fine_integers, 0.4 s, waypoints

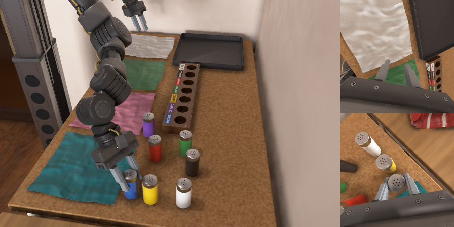R 389 -691 58, 39 -30 -87, -61 -79 0, 39. L 337 161 134, 34 -5 -94, 74 -61 30, 40. Base. Camera 503 -1211 677, -2 80 -61, 100 3 0
38931,-69064,5780,27307,-9276,7222,3887,33650,16129,13393,26204,12788,4252,4001,0,0,0

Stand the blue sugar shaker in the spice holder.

38931,-69064,10780,27276,-9291,7342,3408,33648,16092,13397,26204,12788,4251,4001,0,0,-1
